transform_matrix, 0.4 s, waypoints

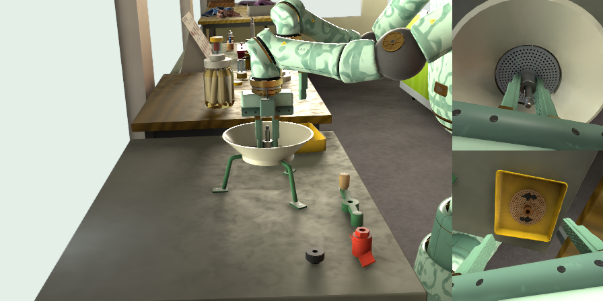R 422 -325 154, 0 0 -100, 42 -91 0, 110. L 530 -20 107, 0 0 -100, -100 9 0, 22. Base. Camera 697 1125 494, -6 -94 -32, -100 8 -5
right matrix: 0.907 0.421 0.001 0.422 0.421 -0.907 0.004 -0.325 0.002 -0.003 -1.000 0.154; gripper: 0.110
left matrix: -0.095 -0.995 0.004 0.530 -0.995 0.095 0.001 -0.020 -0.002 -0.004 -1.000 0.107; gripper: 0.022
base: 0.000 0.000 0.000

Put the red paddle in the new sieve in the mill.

right matrix: 0.910 0.416 0.005 0.422 0.416 -0.910 0.000 -0.325 0.004 0.001 -1.000 0.154
left matrix: -0.092 -0.996 0.008 0.530 -0.996 0.092 0.003 -0.019 -0.004 -0.007 -1.000 0.114; gripper: 0.038
